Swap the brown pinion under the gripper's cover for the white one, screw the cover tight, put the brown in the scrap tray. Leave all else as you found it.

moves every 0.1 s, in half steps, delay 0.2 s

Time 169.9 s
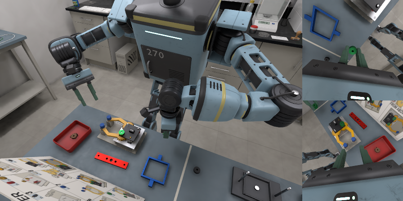C544 R438617367540579454425500434042e393599462 L516634342500600500503500600022e592578328

L456492519500462500500
L454498523500464500500
L451500523500462500500
L450502522500462500500
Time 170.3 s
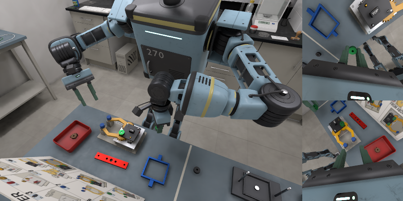C544 R438617367540579454425500434042e393599462 L506631346500600500472500596022e580578327

L450502522500464500500
L450502525500464500500
L450500525500462500500
L449500524499462502500
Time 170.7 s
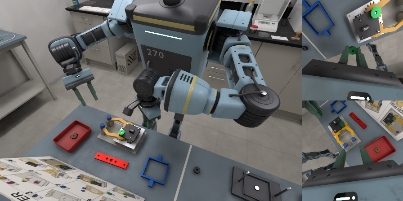C544 R438617367540579454425500434042e393599462 L496632351501600500446501584022e567579328

L450502522499464502500
L452504521502462501500
L458506520502464501500
L466510516500468500500
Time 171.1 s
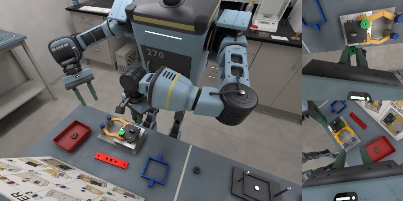C544 R438617367540579454425500434042e393599462 L484632357501600500424501565022e556581331

L476514511499472502500
L487514506499480502500
L496512502500490500500
L500506500500496500500e498496499
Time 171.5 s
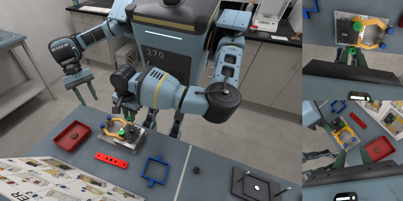C544 R438617367540579454425500434042e393599462 L478634360500600500411500546022e551583333

L500502500
hold
hold
hold
